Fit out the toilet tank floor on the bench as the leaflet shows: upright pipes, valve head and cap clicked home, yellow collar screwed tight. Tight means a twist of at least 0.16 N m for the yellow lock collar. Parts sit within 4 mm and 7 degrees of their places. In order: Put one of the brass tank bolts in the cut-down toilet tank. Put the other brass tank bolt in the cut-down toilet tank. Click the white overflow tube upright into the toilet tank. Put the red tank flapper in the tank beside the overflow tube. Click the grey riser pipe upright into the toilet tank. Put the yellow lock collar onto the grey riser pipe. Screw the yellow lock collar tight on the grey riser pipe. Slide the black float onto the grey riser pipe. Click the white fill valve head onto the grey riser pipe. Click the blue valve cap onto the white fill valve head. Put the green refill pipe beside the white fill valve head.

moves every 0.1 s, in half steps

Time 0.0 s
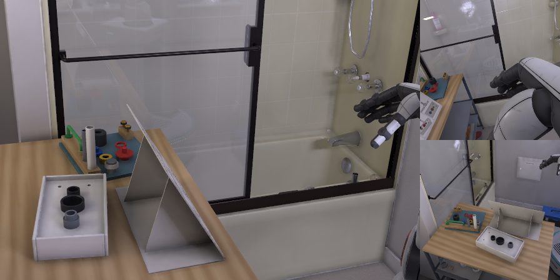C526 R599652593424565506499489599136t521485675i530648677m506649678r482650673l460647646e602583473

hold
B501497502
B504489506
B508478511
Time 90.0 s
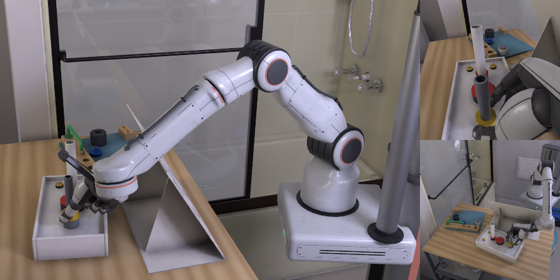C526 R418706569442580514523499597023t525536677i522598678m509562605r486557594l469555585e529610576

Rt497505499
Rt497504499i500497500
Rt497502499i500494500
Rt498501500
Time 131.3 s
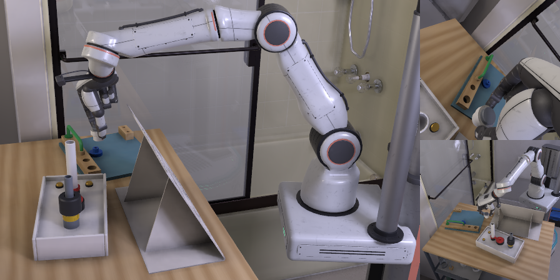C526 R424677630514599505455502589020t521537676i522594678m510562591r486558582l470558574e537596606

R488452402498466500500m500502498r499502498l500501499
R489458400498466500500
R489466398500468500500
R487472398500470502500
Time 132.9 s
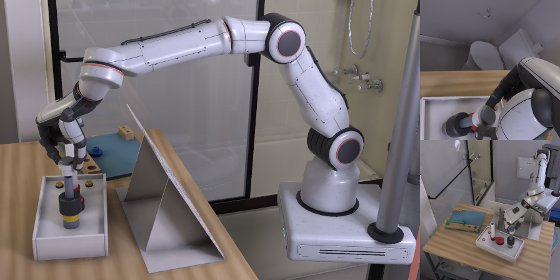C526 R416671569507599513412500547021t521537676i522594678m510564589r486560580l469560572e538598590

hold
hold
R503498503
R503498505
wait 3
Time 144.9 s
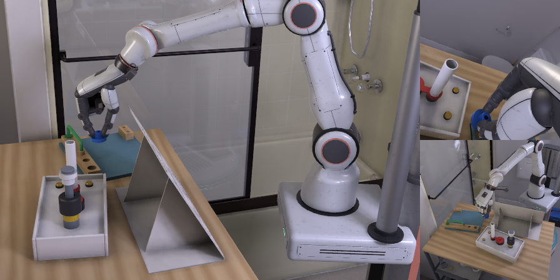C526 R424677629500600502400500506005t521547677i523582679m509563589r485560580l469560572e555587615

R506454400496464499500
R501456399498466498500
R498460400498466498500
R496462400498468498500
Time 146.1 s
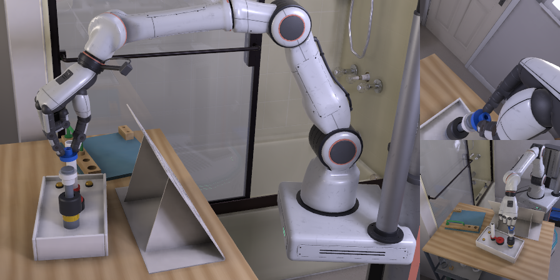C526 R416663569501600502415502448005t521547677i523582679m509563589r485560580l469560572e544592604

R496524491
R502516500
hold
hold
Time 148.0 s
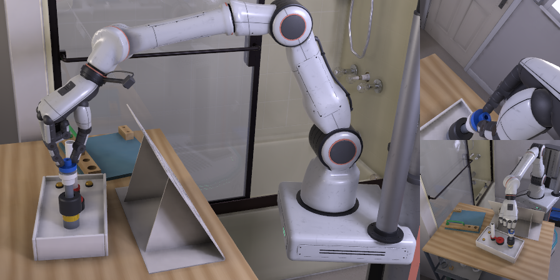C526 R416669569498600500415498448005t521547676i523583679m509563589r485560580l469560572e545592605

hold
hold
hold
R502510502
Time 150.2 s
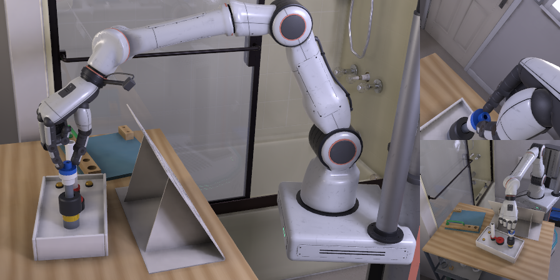C526 R416670569497600500415498448014t521539679i523590681m509559611r486560581l469559573e545592605

Rt498450500i508560498m496566579r500499507l501498504
Rt501454495i507545495m501577549r500497511l501497509
Ri506521495m503550514r500499507l501498508
Ri504508498m503524500r500501505
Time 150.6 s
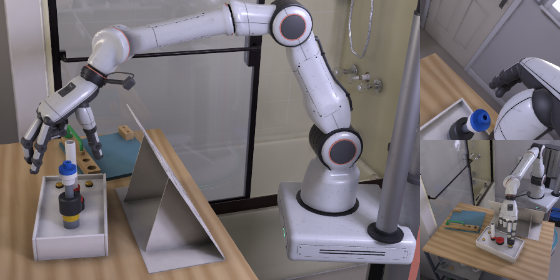C526 R416670569498600500415498448135t522486676i532647678m509637678r486558590l470556582e545592605

Rm501514500r500500503l500500503
hold
R503496503t500502500i500495501m500494500r500498502
R500482508t500508501i500489501m500488500r500499501
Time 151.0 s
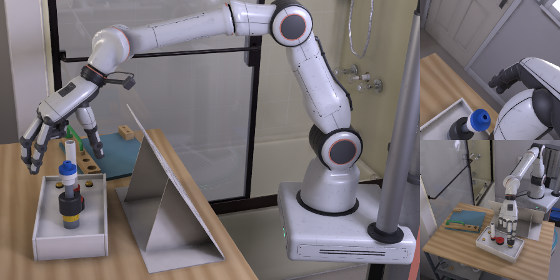C526 R416670569498600500415498448136t522485675i534647677m509646678r486558593l469556584e545592605

R499468521t500512501i500487501m500488500
R495466550498500502500t499515501i500489500m500489500
R491474578t499513500i500489500m500488500
R487484595497502503500t499512500i500490500m500488500
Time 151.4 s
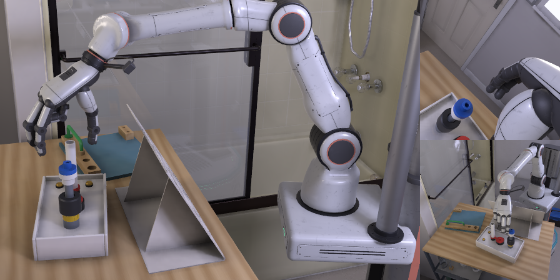C526 R414663582496600499415496448103t521504677i534629678m509627678r486557594l469556584e545591608

R486494602497502505500t500512500i500489500m500488500
R485500606497502505500t500512500i500489500m500488500
R487504604497502505500t500510500i500489500m500488500
R487510606497502505500t500510500i500489500m500488500
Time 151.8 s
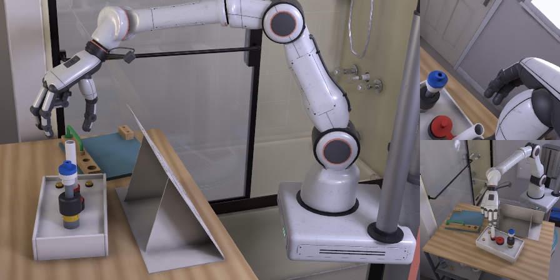C526 R410664604493600496414492449074t521518677i534614678m509611678r486557594l469556584e543592614

R487514606497500505500t500510500i500488500m500488500
R487516604497500507500t500509500i500487500m500488500
R486520602497502507500t500509500i500487500m500489500
R486524602497504505500t500510500i500494500m500495500
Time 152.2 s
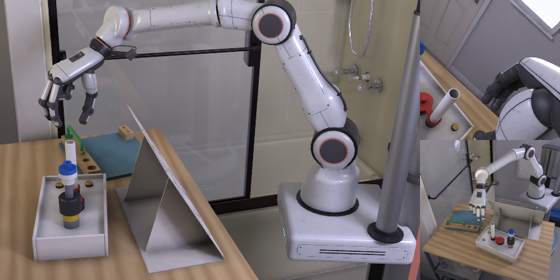C526 R406668626488599493414487450047t521529677i534598678m509596678r486557594l469556584e538596622

R486524600497502505500t500510500i500494500m500496500
R488528599497502507500t500501499i500497499
R488530599497502507500t501504499i499493499m500495499r500500497l501500498
R487532597497502507500t500503500i500499500m500499500r499500500l501500500
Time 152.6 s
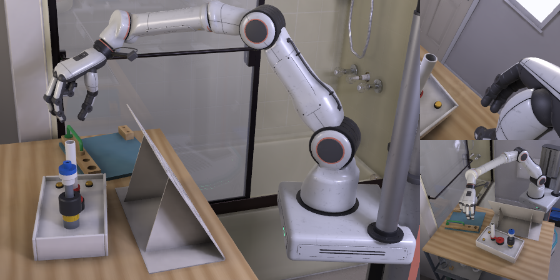C526 R402674648484598491415482451035t521536676i533592678m509592677r486557592l470556583e532602632

R488534599497502507500t501505500i500498500m500499500r500500499
R487538597497502507500t500499500i500502500m500502500r500500502
R487540593497502507500t500500501r500500501l500500501
R489544593499502506500
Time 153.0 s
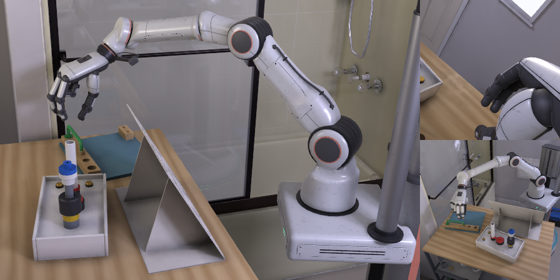C526 R399682666481597489415477453035t521537676i533594678m509594678r486557594l470556584e526613643

R488546591499502506500t500501500
R489550585499502504500
R490554580499502504500
R491550560499502504500
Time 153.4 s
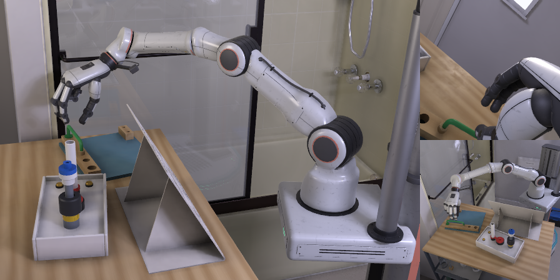C526 R395695687477597487415474454034t522539676i533594678m509594677r486557594l470556585e520629655

R495542540499502504500
R498534519
R501526506
R502514498
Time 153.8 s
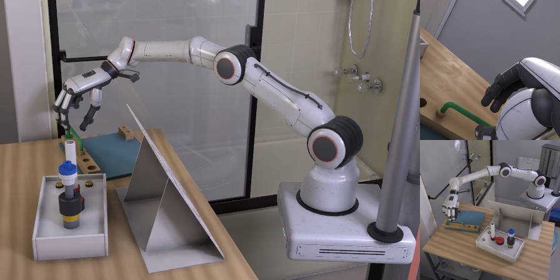C526 R394702691476596487415472454034t522538676i533594678m509594677r486557594l470556585e518636658

R502504498
hold
hold
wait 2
R501496494
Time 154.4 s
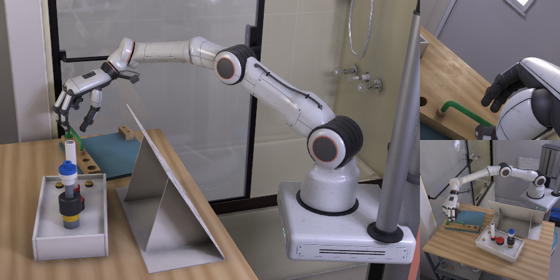C526 R394702691476596487415473454034t522538676i533594678m509594677r486557594l470556585e518636658

hold
hold
hold
R502510500t500504500i500497500m500496500
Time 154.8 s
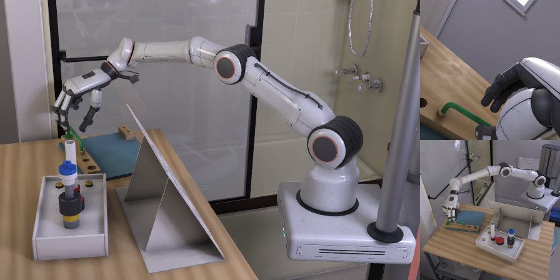C526 R394702691476596487415473454034t522539676i533594678m509594677r486557594l470556585e518636658

R502522500i500496500
R502524500t500504500m500496500
R502514498t500504500i500496500m500496500
R503506497i500496500m500496500
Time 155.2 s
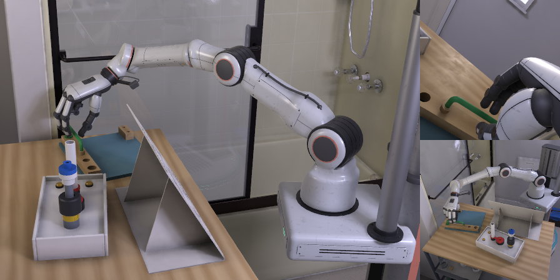C526 R394707691476596487415473454023t522544676i533589678m509588678r486557594l470556585e518637658

Rt500503500i500496500m500496500
Rt499503500i500496500m500496500
Rt499504500i500496500m500496500
Rt500504500i500496500m500496500
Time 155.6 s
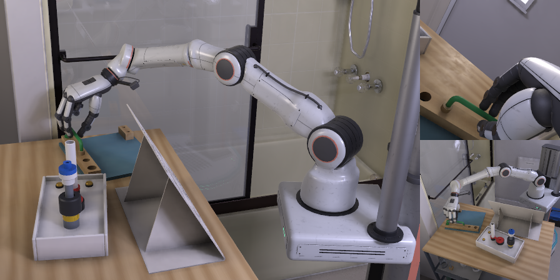C526 R394707691476596487415473454015t521547676i533584678m509584678r486557594l470556585e518637658

Rt500504500i500496500m500496500
Rt500504500i500496500m500496500
Rt500504500i500495500m500495500
R502494500t500500499i501500500m500499500
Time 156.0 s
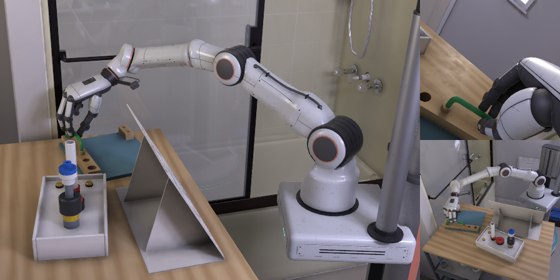C526 R394707691476596487415473454008t521550677i534580678m509580678r486557594l470556585e518637658

R502478500t501507498i499498499m500497499r500500498l501500499
R503458495500502500500t501515495i499495497m500495496r500500496l501500496
R505436476501504496500t502519494i498492497m499492496r500500496
R508424453502504489500r500500496l501501496
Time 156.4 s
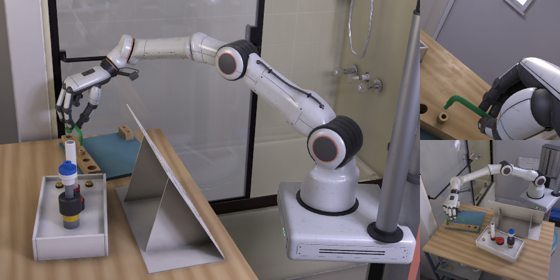C526 R395697688478597488414474456006t522553676i533580678m509580677r486557590l470556581e519632656

R509420432503506487500i498492497r500500496l501501496
R513424421505508487500r500501496
R513428415505510487500r500501496l500501497
R514432411505510487500r500501496l500501497
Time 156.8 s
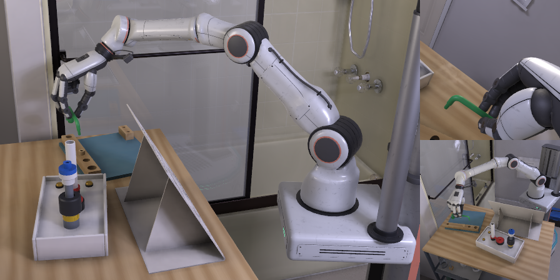C526 R398682671486599492409484462006t521552676i533580677m508579678r486557585l470557577e524616645

R515436406506512488500
R516442408506512490500r500501496l500501497
R517444406505512495500
R517446404505512497500
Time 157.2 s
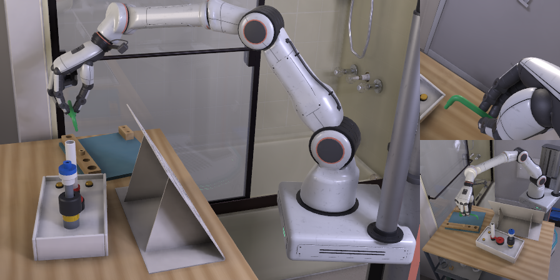C526 R402670651491600497405491470006t521552676i533580677m508579678r486558581l469559573e532603632

R519448405506510499500m500492496r499502498l500501499
R519452403504510501500
R520456401503510505500
R520458401504510507500
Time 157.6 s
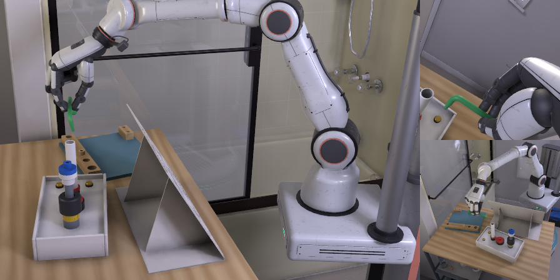C526 R405660630489599501403489478006t521552676i533580677m509579677r485560580l469560573e543593620

R522462400500508508500
R522466400498504511500
R522470399498504511500
R522474399496504511500
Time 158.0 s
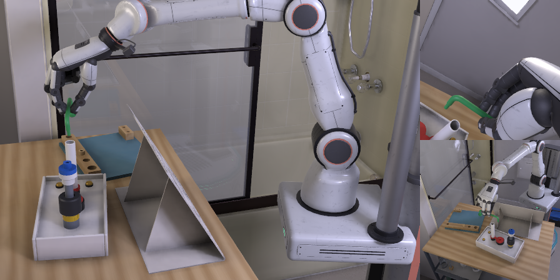C526 R410653608481598502403481482006t521552676i533580677m509579677r485560580l469560573e555587612

R522484400494502512500
R523494402494500512500
R519506422495498507500
R513516442495498505500
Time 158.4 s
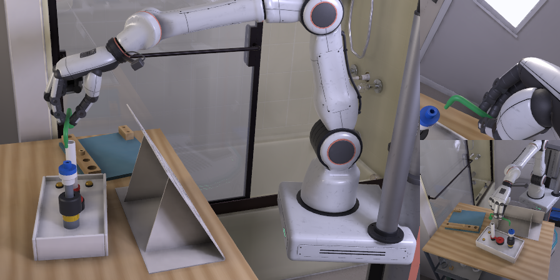C526 R413653589474597499405474483006t522552676i533580677m509579677r485560580l469560573e563585608

R507524470
R506524488
R502514500498500500500
hold
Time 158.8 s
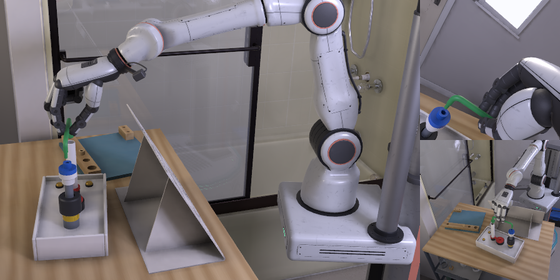C526 R414657586473596497405473483006t521552676i533580677m509579677r485560580l469560573e563585608

R503498503
hold
hold
R503502503502498500500t501517494r500502499
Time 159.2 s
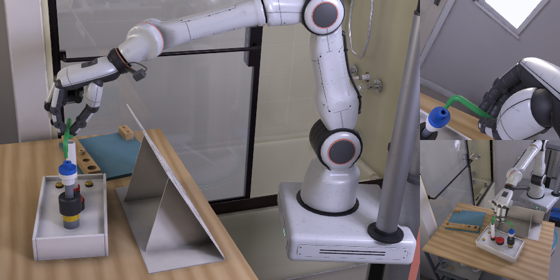C526 R414657586473596497405473483006t521552676i533580677m509579677r485560580l469560573e563585608

R501508506503494497500
R501510506503496497500
R501512504
R502514502
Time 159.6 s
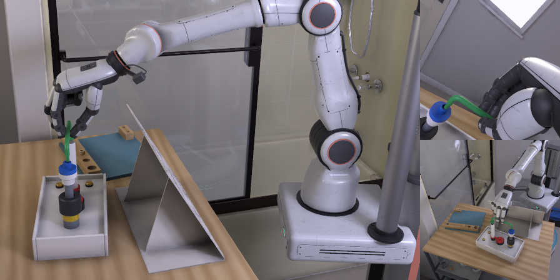C526 R414660587474597499405474481006t521553676i533580677m509579677r486561579l469560572e562585608

R502516502
R504510501
hold
hold
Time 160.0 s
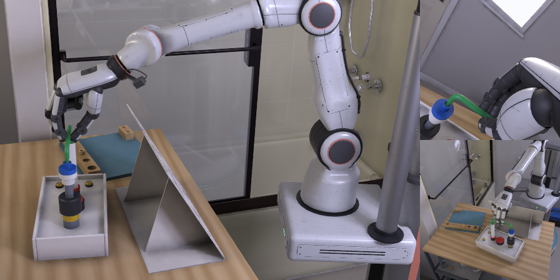C526 R414662587474597498405474481006t522553676i533580677m509579677r486561579l469560572e562585608

R502498502
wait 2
R503498503
R503500505
hold
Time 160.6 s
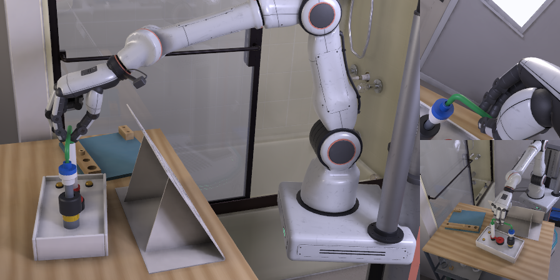C526 R414662587474597498405474481006t522553676i533580677m509579677r486561579l469560572e562585608

hold
hold
R503502503
R503508503
R502508502t500516494
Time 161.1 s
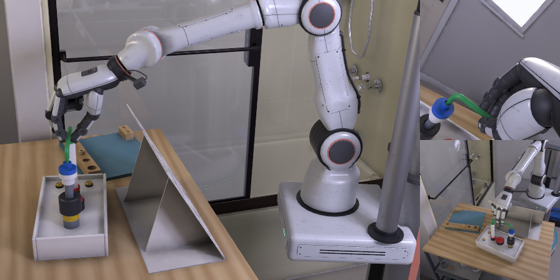C526 R414663587474597498405474481006t522553676i533580677m509579677r486561579l469560572e562585608

hold
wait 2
R503500503t500508498i500496499m500496498
Rt500500501i500499500m500499500
Rt500499500i500501500m500501500
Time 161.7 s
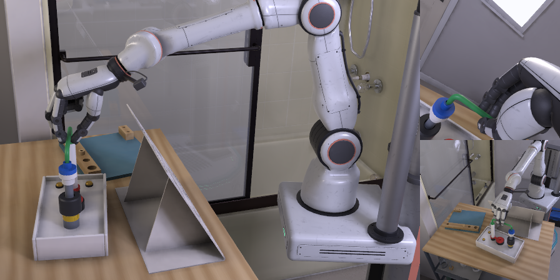C526 R414663587474597498405474481008t522551677i534581678m509580678r486561579l469560572e561585608

R501500504t500499500i499502500m500502500
Rt500498499i500502500m500502500
Ri500503500m500503500
Rt499491500i500508500m500510500r500498505l501497503
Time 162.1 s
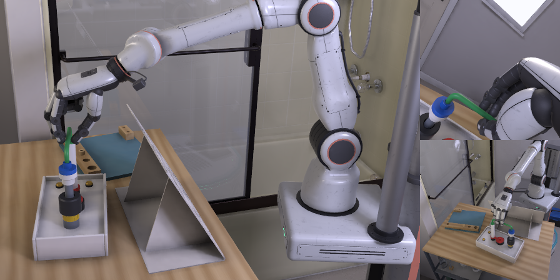C526 R414664588474597499405475481012t522550676i533583678m509582678r486561579l469560572e561585608

Rt499490501i500510500m500511500l500498504
Rm500509500r500497510l501497508
Rt500496500r500499506l500499505
R504496501i500502500r500500505l501500503
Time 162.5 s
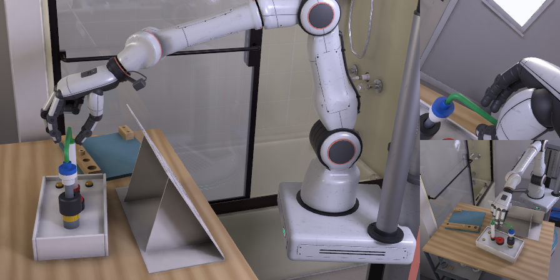C526 R414663588474597499405474481033t521540676i533593678m509594678r486558589l469556580e561585608

R504482501r500500503l501500502
R504464501r500500503l501500502
R515440503r500500503l500500502
R532422505r500499502l500500502
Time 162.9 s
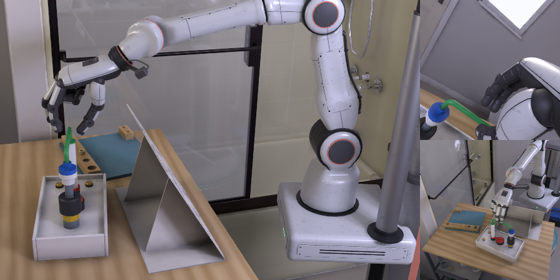C526 R416654588474597499405474481034t521539676i533594678m509594678r486558593l469556583e564585608

R546410506
R555412508r500499501l501499502
R555428508
R549448507
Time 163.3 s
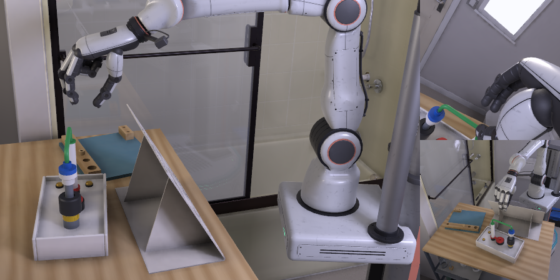C526 R426639589473596498406474481034t521539676i533594678m509594678r486557594l470555585e576583609

R538474506
R526496504
R513508503
hold
